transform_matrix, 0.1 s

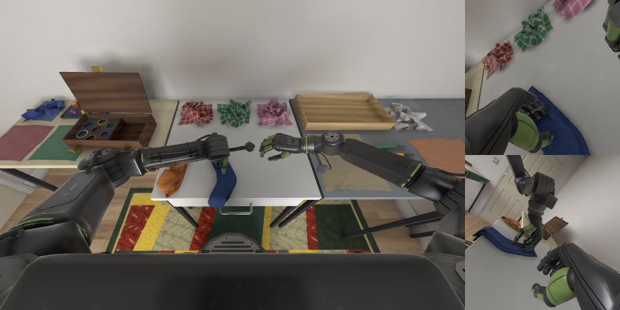R 444 -140 851, 12 48 -87, 22 85 49, 24, tips 15 27 124, 21 66 125, 4 67 125, -13 67 122, -27 68 110. L 422 38 801, -21 -3 -98, -96 -16 21, 29, tips 15 -25 124, 21 -68 125, 4 -69 125, -12 -70 121, -28 -72 109. Base. Head 0 55. Camera 94 -2 1363, 57 0 -82, 0 -100 0
right matrix: -0.970 0.215 0.116 0.444 0.245 0.845 0.475 -0.140 0.004 0.489 -0.872 0.851; gripper: 0.024; thumb: 0.015 0.027 0.124; index: 0.021 0.066 0.125; middle: 0.004 0.067 0.125; ring: -0.013 0.067 0.122; little: -0.027 0.068 0.110
left matrix: 0.158 -0.964 -0.212 0.422 -0.987 -0.156 -0.030 0.038 -0.004 0.214 -0.977 0.801; gripper: 0.029; thumb: 0.015 -0.025 0.124; index: 0.021 -0.068 0.125; middle: 0.004 -0.069 0.125; ring: -0.012 -0.070 0.121; little: -0.028 -0.072 0.109
base: 0.000 0.000 0.000
head: -0.002 0.961

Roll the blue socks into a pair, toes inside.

right matrix: -0.970 0.215 0.117 0.445 0.245 0.845 0.475 -0.140 0.003 0.489 -0.872 0.851; ring: -0.012 0.067 0.122; little: -0.027 0.069 0.110
left matrix: 0.182 -0.960 -0.214 0.430 -0.983 -0.179 -0.035 0.037 -0.005 0.217 -0.976 0.799; gripper: 0.032; index: 0.022 -0.073 0.126; middle: 0.004 -0.071 0.126
head: -0.004 0.961
